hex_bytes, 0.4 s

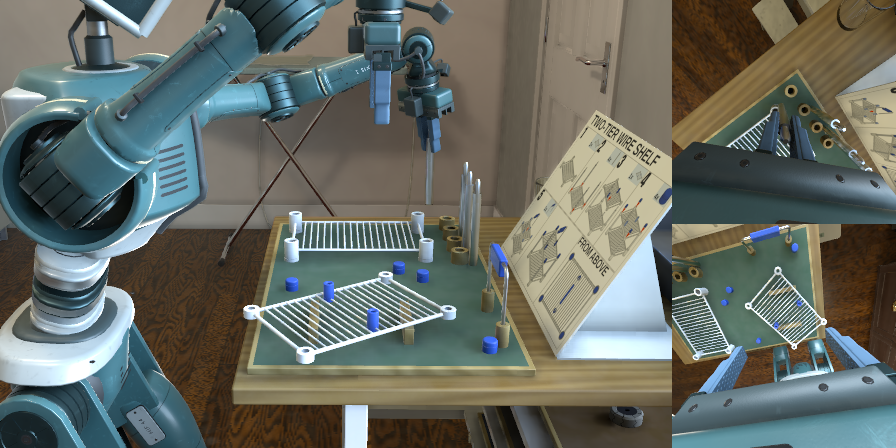R 62 209 1128, 0 100 0, 1 0 -100, 110. L 195 373 1593, 17 98 13, 65 -1 -76, 15. Base. Camera 573, 0 32 95, 100 0 0

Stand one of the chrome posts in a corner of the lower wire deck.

80080080080080080000074C7AF832800800800FFF800800800
